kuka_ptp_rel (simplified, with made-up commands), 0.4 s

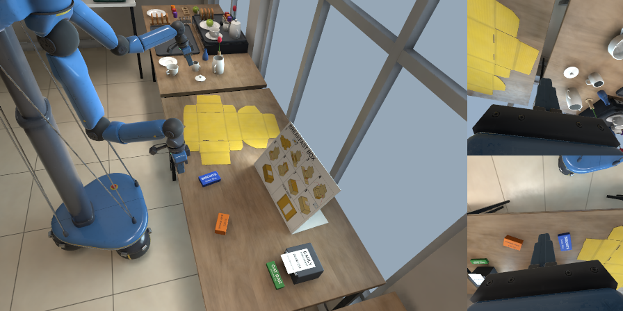R joints 37 1 112 0 -108 -37, 376 -440 988, 7 -6 -100, 0 100 -6, 0. L joints 10 30 71 4 -84 -13, 670 309 997, 30 -1 -95, 4 100 0, 0. Torso joints 816. Base. Camera 158 -1238 1971, 34 59 -73, 91 -41 9

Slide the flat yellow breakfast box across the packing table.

R: PTP_REL {A1 0.15, A2 0.03, A3 -0.07, A4 0.07, A5 0.03, A6 -0.13}
R: GRIP(0.3)
L: PTP_REL {A1 -0.09, A2 -0.09, A3 0.23, A4 -0.07, A5 -0.11, A6 0.08}
SET_base({forward 5.7, left 68.3, turn_left -5.42})
